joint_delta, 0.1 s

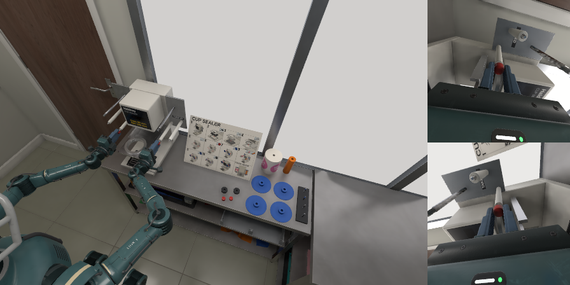R joints 79 21 -97 76 -16 -58 15, 725 -85 190, 100 0 0, 0 0 -100, 20. L joints 62 30 -70 81 -24 -47 -1, 725 164 189, 100 1 1, -1 0 100, 20. Torso joints 343. Base. Camera 122 -585 1077, 62 19 -76, 32 -95 3

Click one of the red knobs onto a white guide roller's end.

R500491503475499516502480 L506491501479504514499480
